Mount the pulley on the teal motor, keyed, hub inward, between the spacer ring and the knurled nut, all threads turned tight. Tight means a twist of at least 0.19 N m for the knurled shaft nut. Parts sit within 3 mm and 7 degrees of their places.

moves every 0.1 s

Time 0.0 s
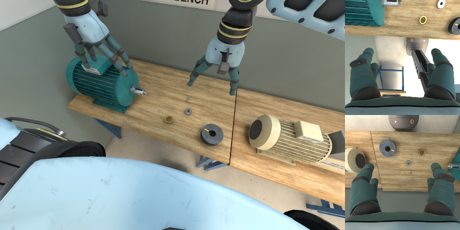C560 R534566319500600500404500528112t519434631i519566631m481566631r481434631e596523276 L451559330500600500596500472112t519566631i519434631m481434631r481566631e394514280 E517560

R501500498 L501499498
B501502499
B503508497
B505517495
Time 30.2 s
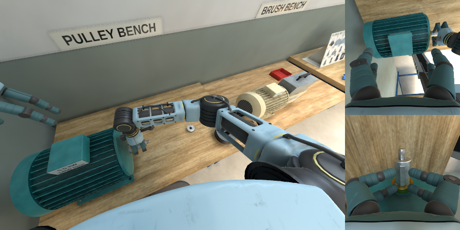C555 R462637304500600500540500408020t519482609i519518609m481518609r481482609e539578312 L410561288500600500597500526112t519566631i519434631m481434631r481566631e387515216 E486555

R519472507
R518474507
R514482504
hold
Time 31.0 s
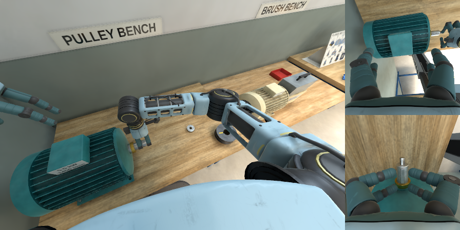C555 R469627307500600500540500408020t519482609i519518609m481518609r481482609e545575315 L410561288500600500597500526112t519566631i519434631m481434631r481566631e387516216 E486555

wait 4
Rt500497503i500503503m500503503r500497503
Rt500481514i500520515m500520514r500480515
Rt500459518i500550517m500550517r500450517
Rt500440508i500564507m500564507r500436507
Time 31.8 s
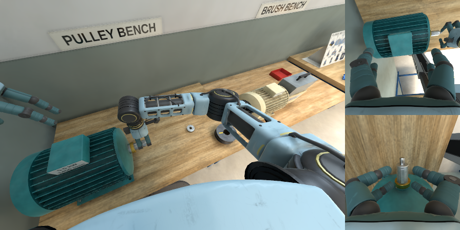C555 R468627307500600500540500408052t519465622i519533621m481534621r481467622e545575315 L410561288500600500597500526112t519566631i519434631m481434631r481566631e387515216 E486555

Rt500441491i500558494m500557494r500442494
hold
Ri500520488m500520488r500480488
Rt500494495r500491493
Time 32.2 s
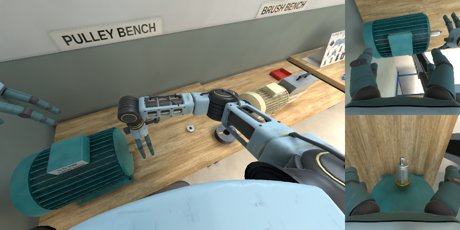C555 R468627307500600500540500408112t519408614i519590617m481589617r481410617e545575315 L410561288500600500597500526112t519566631i519434631m481434631r481566631e387515216 E486555

Ri500505496m500505496
R508500501500503500500t500506504i500494504m500491505r500510506
R520501503500508500500t500506504i500494504m500489507
R535502506500515500500t500506504
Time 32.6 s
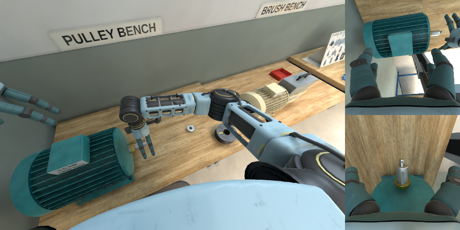C555 R471627307500600500537500407112t519412617i519589617m481588618r481413618e547575315 L410561288500600500597500526112t519566631i519434631m481434631r481566631e387515216 E486555

R549503509500522500500t500505503i500494503e546502504
R558503511500526500500t500502502i500497502m500497502r500502501
R562504512500528500500t500506504i500492505m500492505r500507504
R563504512500529499500t500501501i500498502m500497502r500503502
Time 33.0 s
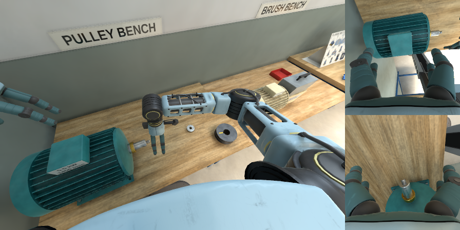C555 R488629311499600500509501400112t519416621i519584620m481582621r481418621e565576316 L410560288500600500597500526112t519566631i519434631m481434631r481566631e387516215 E486555

R563504512500529499500t500504502i500494504m500494504r500506504
R563504511499529499500t500499499i500502499m500504498r500496498
R564504512499529499500i500502498m500504497
R564505512499529499500
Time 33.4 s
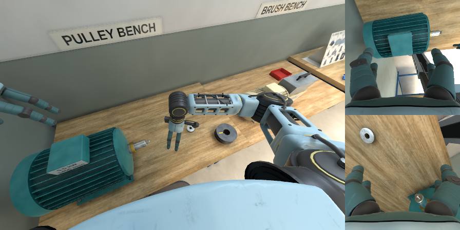C555 R510630316500600500474500403112t519418621i519581622m481581622r481419622e587575311 L409560288500600500597500526112t519566631i519434631m481434631r481566631e387516215 E486555

R564505512500529499500t500499499r500498498
R563504511500528499500
R563504511500528499500
R562504511500528499500
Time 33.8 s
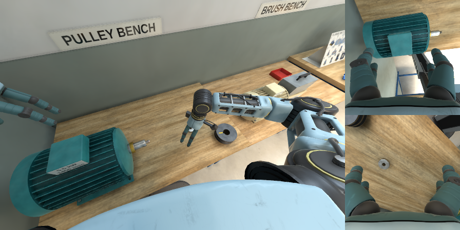C555 R532632321500600500442500418112t519417620i519583620m481582621r481417620e605570300 L409560288500600500597500526112t519566631i519434631m481434631r481566631e386516216 E486555

R563504512500529499500
R562504512500529500500
R562504512500529500500
R562504512500528500500
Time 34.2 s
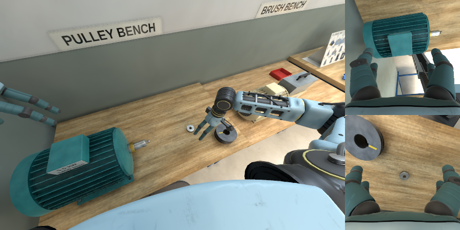C555 R553633326499600500418499443112t519417620i519583620m481582621r481418621e618561287 L409560288500600500597500526112t519566631i519434631m481434631r481566631e386516216 E486555

R562505511500528499500
R561509511500527499500
R558516510500525499500
R551521509501521499500
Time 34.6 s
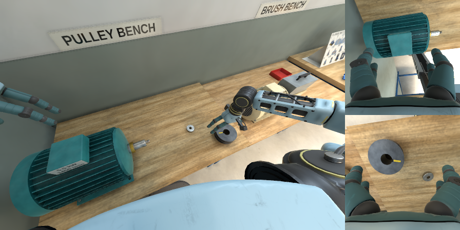C555 R575637330500600499404499473112t519417620i519583620m481582621r481418621e623554278 L409560288500600500597500526112t519566631i519434631m481434631r481566631e386516216 E486555

R540523507501515499500
R527518505501510499500
R514511502
hold
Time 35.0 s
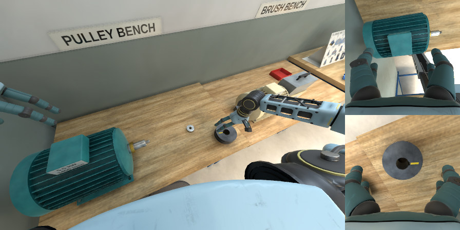C555 R586643333500600500401500488112t519417620i519583620m481582621r481418621e624553276 L409560288500600500597500526112t519566631i519434631m481434631r481566631e386515216 E486555

R500500499
hold
hold
hold
hold
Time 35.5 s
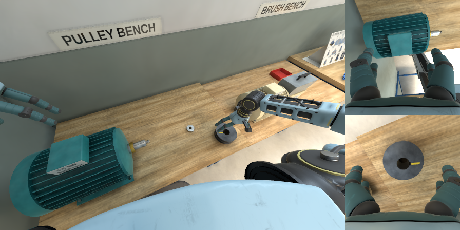C555 R586644333501600500401501488112t519417620i519583620m481582621r481418621e624553276 L409560288500600500597500526112t519566631i519434631m481434631r481566631e386515216 E486555

R498499499
hold
R498499499
hold
hold
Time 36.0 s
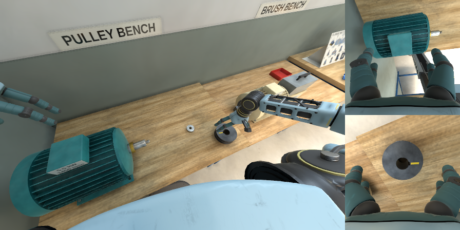C555 R586644333501600500401501488112t519417620i519583620m481582621r481418621e624553277 L409560288500600500597500526112t519566631i519434631m481434631r481566631e386515216 E486555

hold
R500511499t500502501i500497502m500496502r500504502
R499523499500500501500t500507504i500490506m500490506r500510506
R499533499t500503502i500495503m500495503r500505503
R500535500t500508504i500488506m500489506r500511506
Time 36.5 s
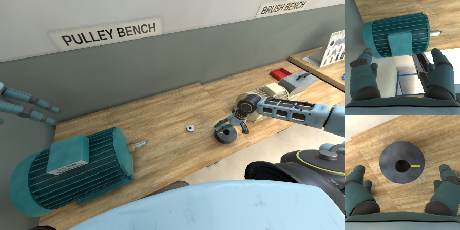C555 R585650333500600500401500488112t519421623i519577624m481576624r481424624e623556279 L409560288500600500597500526112t519566631i519434631m481434631r481566631e386515216 E486555

R500532499500500500500t500499500i500502499m500503499r500497499
R500526499t500499500
R500515498
R500506498m500503498r500497498
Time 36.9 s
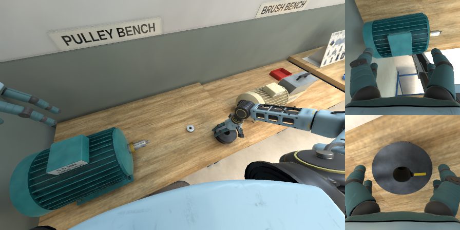C555 R586660333500600499401500488112t519421623i519578624m481578624r481422624e621561281 L409560288500600500597500526112t519566631i519434631m481434631r481566631e386515216 E486555

hold
hold
hold
Rt500507505i500494504m500494504r500506504
Rt500513508i500488508m500488508r500512508
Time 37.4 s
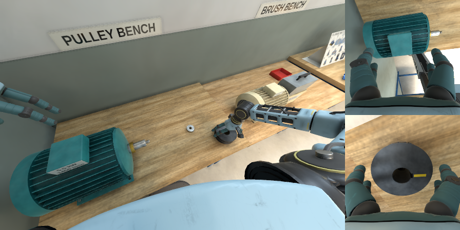C555 R585660333500600500401500488112t519422624i519578624m481579623r481422623e621561281 L409560288500600500597500526112t519566631i519434631m481434631r481566631e386515216 E486555

Rt500514507i500488507
Rt500514504i500488505m500488505r500512505
Rt500506501i500486502m500486502r500514502
Rt500498500i500496501m500493502r500507502
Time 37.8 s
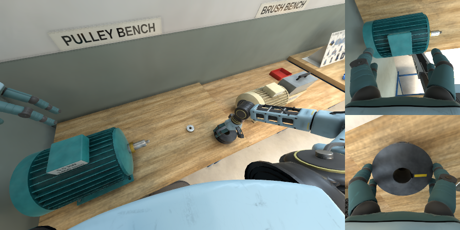C555 R586660333500600500401500488112t519433629i519567630m481568630r481433630e621561281 L409560288500600500597500526112t519566631i519434631m481434631r481566631e386515216 E486555

Rt500506503i500487504m500485505r500514505
Rt500518506i500474507m500473508r500528508
R500500499500498500500t500526506i500464506m500462506r500540507
R500501500500490500500r500540506
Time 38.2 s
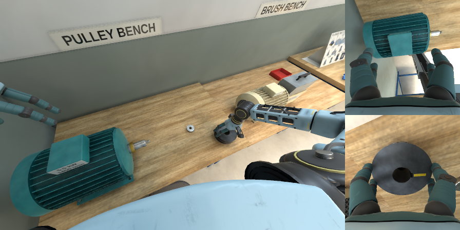C555 R586660333500600500401500488112t520434630i519564631m481565631r481434631e621561281 L409560288500600500597500526112t519566631i519434631m481434631r481566631e386515216 E486555

R500502500500479500500i500465505m500463505
R500502500500466500500
R500502499500456500500i500464505
R500502499500450500500
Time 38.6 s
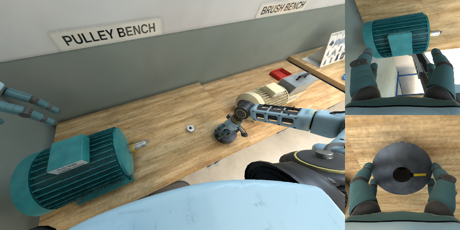C555 R586660333500600500410500457112t521435631i519564631m481565631r481434631e621561282 L409561288500600500597500526112t519566631i519434631m481434631r481566631e386515216 E486555

R500502499499447500500
R500502499499446500500
R500502499500447500500
R500502499500448500500
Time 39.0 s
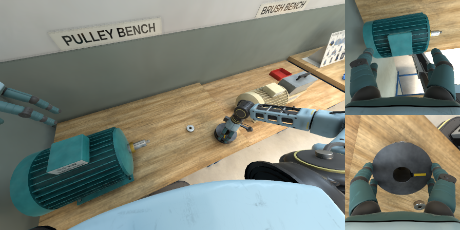C555 R586660333500600500451500413112t521435631i519564631m481565631r481434631e621561282 L409560288500600500597500526112t519566631i519434631m481434631r481566631e386515216 E486555

R500502498500451500500
R500502498499459500500
R500502498499469500500
R500502498500481500500t497523505i501464505m501463505r501539505
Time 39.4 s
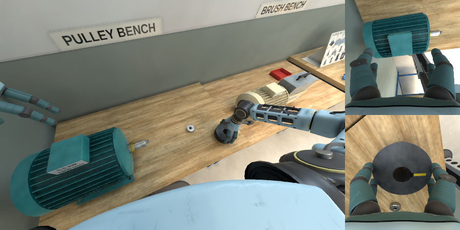C555 R586660333501600500499500400112t521435631i519564631m481565631r481434631e621561282 L409560288500600500597500526112t519566631i519434631m481434631r481566631e386515216 E486555

R500502498500490500500i501464505m501463505r501539505
Ri502464505m502463505r502539505
Rt497522505i502464505m502463505r502539505
Ri502464505m502463505r502539505
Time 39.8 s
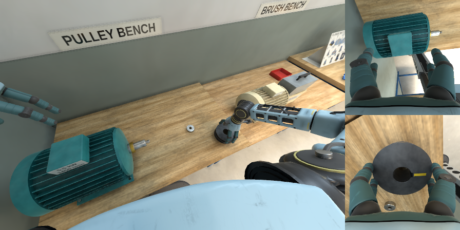C555 R586660333501600500507500400112t520435631i519564631m481565631r481434631e621561281 L409560288500600500597500526112t519566631i519434631m481434631r481566631e386515216 E486555

Rt498517504i501473505m501472505r501529505
Rt500506502i500491503m500491503r500510503
Rt500499500i500501500m500501500r500499500
Rt500497499i500503499m500503499r500497499
Rt500495498i500505498m500505498r500495498
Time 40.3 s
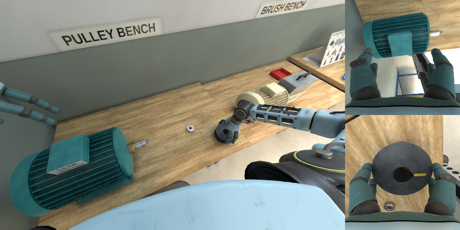C555 R586660333501600500507500400112t520432630i519567630m481568630r481431630e621561281 L409560288500600500597500526112t519566631i519434631m481434631r481566631e386515216 E486555

Rt499489493i500512493m500512493r500489493
Rt499488493m500511493r500489493
R500500499t499494495i500507495m500507495r500494495
Rt499499499i500502498m500502498r500498498
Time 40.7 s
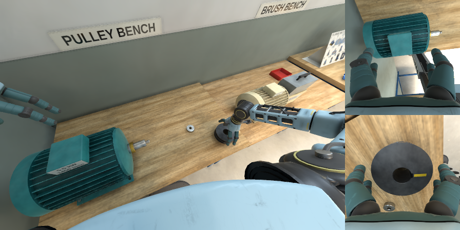C555 R585660333501600500508500400112t519422623i519577624m481578624r481422624e621561281 L409560288500600500597500526112t519566631i519434631m481434631r481566631e386515216 E486555

Rr500501500
R500498499t500501501
R500492499
R500484499
R500475499
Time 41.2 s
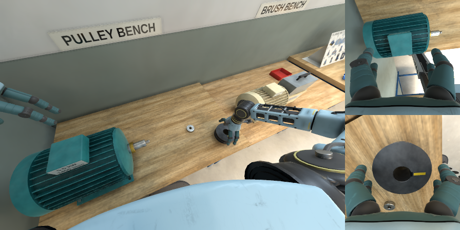C555 R585658333501600500508500400112t519423624i519577624m481577624r481423624e621560281 L409560288500600500597500526112t519566631i519434631m481434631r481566631e386515216 E486555

R500471499
R499474499
R500480499
R500488499
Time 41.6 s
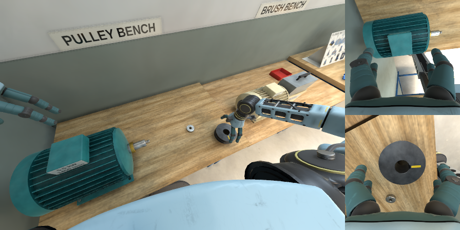C555 R585649333501600500508500400112t519423624i519577624m481577624r481423624e623556278 L409560288500600500597500526112t519566631i519434631m481434631r481566631e386515216 E486555

hold
hold
hold
R496497505507500501500t500505504i500496503m500495504r500504503
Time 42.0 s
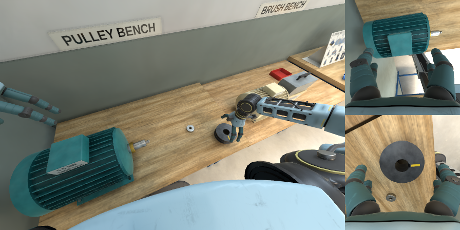C555 R585648333501600500508500400112t519423624i519577624m481577624r481423624e623555278 L409560288500600500597500526112t519566631i519434631m481434631r481566631e386515216 E486555

R492495511515499501500t500511507i500490507m500489507r500510507
R487492518526499502500t500512507m500488507r500510507
R485490522533499502500t500514504i500489505m500487504r500511505
R484488520537499503500t500513501i500487502m500487502r500513502
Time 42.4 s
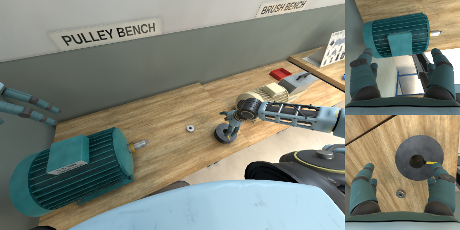C555 R581645340499595531508531405112t519437632i519566631m481565631r481434631e624552275 L409560288500600500597500526112t519566631i519434631m481434631r481566631e386515216 E486555

R486488512538498504500t500512500i500487501m500488501r500513501
R493488493537498504500t500511499i500488500m500488500r500512500
R500488475535497504500t500511500i500489500m500489500r500512500
R506490457533498504500t500512500i500489500m500489500r500511500
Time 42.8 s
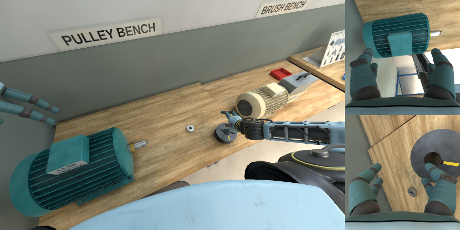C555 R580641339495573568508568427084t519452631i519552631m481551631r481448631e626547270 L409560288500600500597500526112t519566631i519434631m481434631r481566631e386515216 E486555

R510494445531498504500t500512500i500489500m500489500r500512500
R509505442526498504500t500510500i500489500m500489500r500512500
R506519444520498503500t500505500i500489500m500490500r500511500
R502527456513498502500t500503500i500496500m500496500r500504500
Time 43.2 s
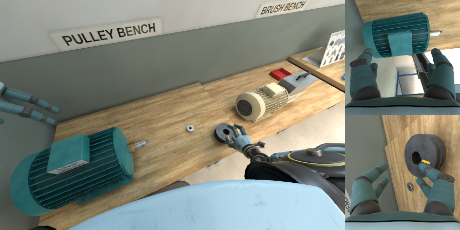C555 R583643321490550586506586450061t519462631i519540631m481539631r481461631e627548268 L409560288500600500597500526112t519566631i519434631m481434631r481566631e386515216 E486555

R499528469i500495500m500496500r500504500
R499520483t500504500i500496500m500496500r500504500
Rt500501500i500499500m500499500r500501500
Ri500499500m500499500r500501500
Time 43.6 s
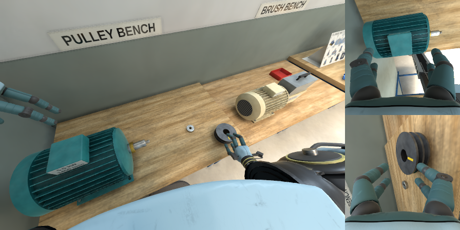C555 R583650314489547588506588453056t519465631i519537631m481537631r481463631e625557271 L409560288500600500597500526112t519566631i519434631m481434631r481566631e386515216 E486555

R500500498
Rt500499500
hold
hold
hold
R501500499
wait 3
R500512500
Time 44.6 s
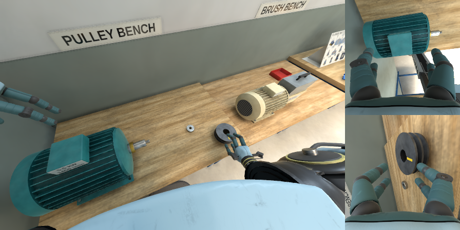C555 R583650314490547588506588453057t519464631i519537631m481537631r481463631e625557271 L409560288500600500597500526112t519566631i519434631m481434631r481566631e386515216 E486555

R500525501500501501500
R500536501
R499537503
R498529509500500500500e489525513
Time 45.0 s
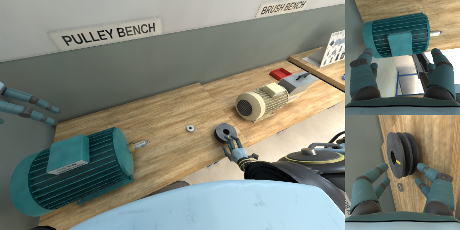C555 R583660315490547588505588453057t519464631i519537631m481537631r481463631e622567275 L409560288500600500597500526112t519566631i519434631m481434631r481566631e386515216 E486555

R498518516
R498507521
R498502522
R498500522
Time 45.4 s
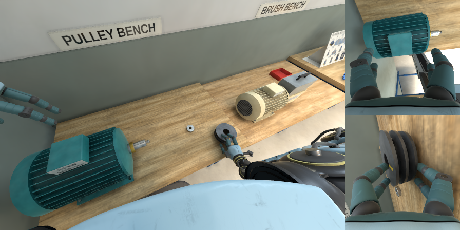C555 R582665322490547588505588454055t519464631i519535631m481535631r481463631e620570278 L409560288500600500597500526112t519566631i519434631m481434631r481566631e386515216 E486555

R498500520
R498500514i500502500m500502500
hold
hold
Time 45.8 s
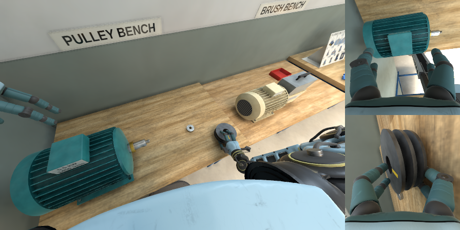C555 R582665327490547588505588453056t519464631i519536630m481535631r481463631e620570279 L409560288500600500597500526112t519566631i519434631m481434631r481566631e386515217 E486555

Ri500502501m500503500
hold
Rt500505500i500501501m500501500r500505500
Ri500500501m500500499
Rt500505500m500499500
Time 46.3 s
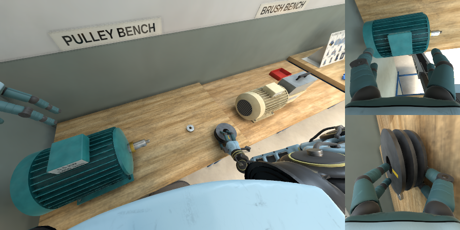C555 R582665327490547588505588453052t519468631i519536630m481535631r481466631e620570279 L409560288500600500597500526112t519566631i519434631m481434631r481566631e386515217 E486555

Rt500505500m500500501r500505500
R500500503t500505500m500500501r500500499
Rt500505500
Rt500505500
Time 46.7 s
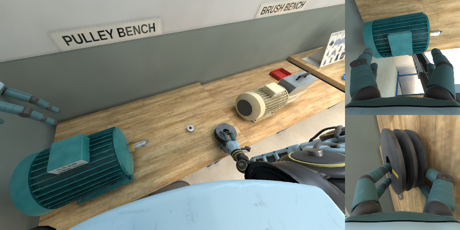C555 R582665327490547588505588453046t519473631i519536630m481535631r481466631e620570279 L409560288500600500597500526112t519566631i519434631m481434631r481566631e386515217 E486555

Rt500505500
Rt500505500
Rt500505500r500500501
Rt500505500
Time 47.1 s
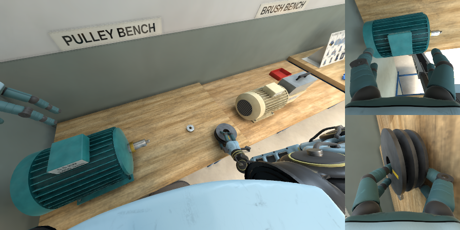C555 R582665327490547588505588453040t519479631i519535630m481535631r481466631e620570279 L409560288500600500597500526112t519566631i519434631m481434631r481566631e386515217 E486555

Rt500505500
Rt500505500
Rt500501500i500499501m500499500r500501500
Rt500508497i500486499m500485497r500515497
Rt500516493i500473494m500472492r500528492
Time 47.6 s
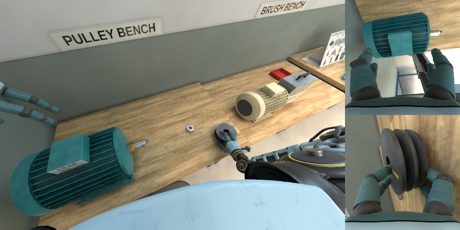C555 R582665327490547588505588453036t519483631i519535630m481534631r481467631e620570279 L409560288500600500597500526112t519566631i519434631m481434631r481566631e386515217 E486555

Rt500521489i500464489m500463487r500536487
Rt500519491m500466488
hold
Rr500534488
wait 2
R500497502499500499500
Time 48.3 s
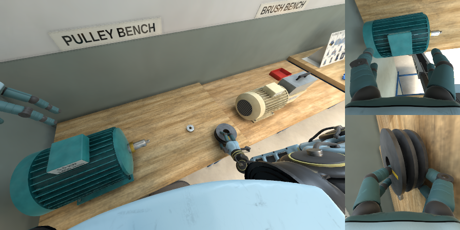C555 R581665327490547588505588453032t519486630i519534630m481531630r481468631e620570279 L409560288500600500597500526112t519566631i519434631m481434631r481566631e386515216 E486555

R500496501496499499500
R500494501492499499500
R500492502488500498500
R500490502483500497500
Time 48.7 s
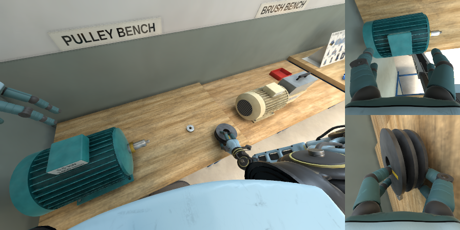C555 R581664327491556582506583444032t519486630i519534630m481531630r481468631e621567278 L409560288500600500597500526112t519566631i519434631m481434631r481566631e386515216 E486555

R500489501480500497500
R500488499477500497500
R501489496476500498500
R501488493475500498500
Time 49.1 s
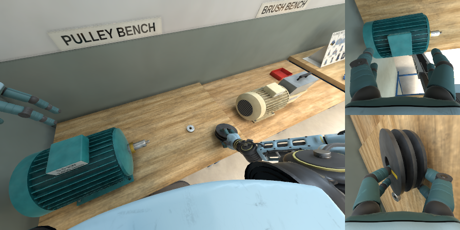C555 R582662327493575565508566425031t519484630i519531630m481529630r481466631e624557273 L409560288500600500597500526112t519566631i519434631m481434631r481566631e386515215 E486555

R501487491475500498500m500470490
R500486491475500497500
R499485495477500497500
R498485496476500497500
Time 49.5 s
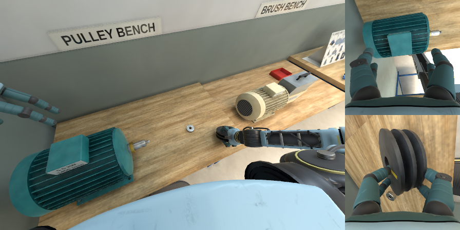C555 R582658325496591542510542410031t519483630i519531630m481529630r481466631e625552271 L409560288500600500597500526112t519566631i519434631m481434631r481566631e386516215 E486555

R498486497475500497500
R498487497475500498500
R498484497475500498500i500469490r500537487
R498485497475500497500
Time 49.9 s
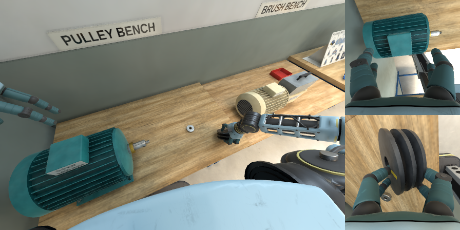C555 R582654324498599515511515402031t519483631i519530630m481529630r481467630e625551272 L409560288500600500597500526112t519566631i519434631m481434631r481566631e386515215 E486555

R498487499475500497500
R498489500476500497500r500535488
R498490501477500497500
R497491500478500496500
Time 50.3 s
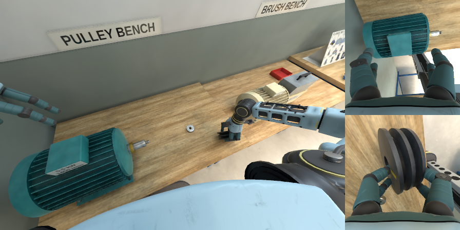C555 R582653324501599486512486402032t519482631i519529630m481528630r481468630e622557279 L409560288500600500597500526112t519566631i519434631m481434631r481566631e386516215 E486555

R497492501480500496500t499522490i500471491m500472491r500534489
R498492501482500497500i500470490m500470489
R498493502485500497500
R498493502488500497500
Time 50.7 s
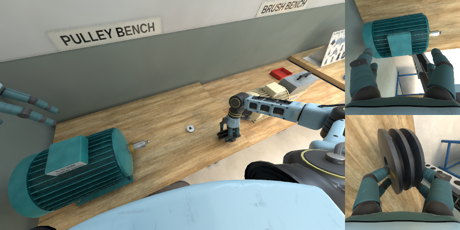C555 R581652324503593464512464407032t518480632i519528630m481528630r481468630e617563286 L409560288500600500597500526112t519566631i519434631m481434631r481566631e385516214 E486555

R498492501491500497500e488506517
R498489500494501498500
R499486499498501498500
R499481499
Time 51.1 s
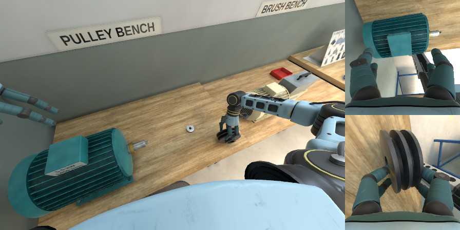C555 R581652324503590458511457410034t518477632i519527630m481527630r481468630e614565289 L409560287500600500597500526112t519566631i519434631m481434631r481566631e385516214 E486555

R499477500t500527488
R498473500
R497468501
R498474499
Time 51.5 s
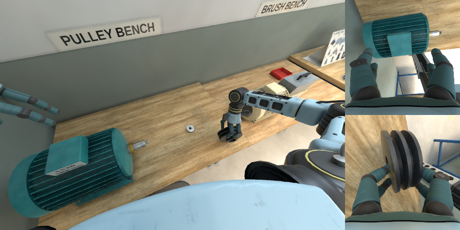C555 R581646325503591458511458410035t518476632i519527630m481527631r481469630e615563288 L409560287500600500597500526112t519566631i519434631m481434631r481566631e385516214 E486555

R498476499
R499482498
hold
hold
